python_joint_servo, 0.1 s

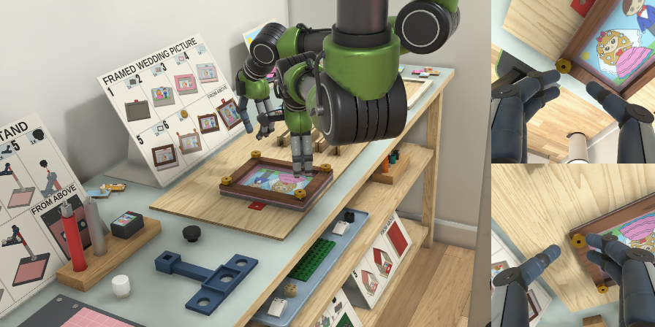R joints 0 -1 86 -17 -48 -153, 518 -243 104, 1 0 -100, -94 34 -1, 30, tips 0 -24 145, 12 23 147, -12 23 146. L joints -51 -5 91 8 -47 168, 334 -106 105, -1 -1 -100, 50 -86 0, 31, tips 0 25 145, 12 -24 146, -12 -24 146. Torso joints 745. Base. Camera -178 942 684, 47 -76 -44, -87 -49 -8
right.servo_j([0.004, -0.017, 1.508, -0.295, -0.838, -2.672])
right.gripper.move(0.030)
right.move_thumb(0.000, -0.024, 0.145)
right.move_index(0.012, 0.023, 0.147)
right.move_middle(-0.012, 0.023, 0.146)
left.servo_j([-0.887, -0.082, 1.581, 0.144, -0.813, 2.927])
left.gripper.move(0.031)
left.move_thumb(0.000, 0.025, 0.145)
left.move_index(0.012, -0.024, 0.146)
left.move_middle(-0.012, -0.024, 0.146)
torso.move(0.745)
base.move(0.000, 0.000, 0.000)

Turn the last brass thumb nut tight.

right.servo_j([0.011, -0.017, 1.506, -0.287, -0.834, -2.679])
right.gripper.move(0.031)
left.servo_j([-0.891, -0.077, 1.575, 0.139, -0.814, 2.933])
left.gripper.move(0.032)
base.move(0.000, 0.021, 0.000)
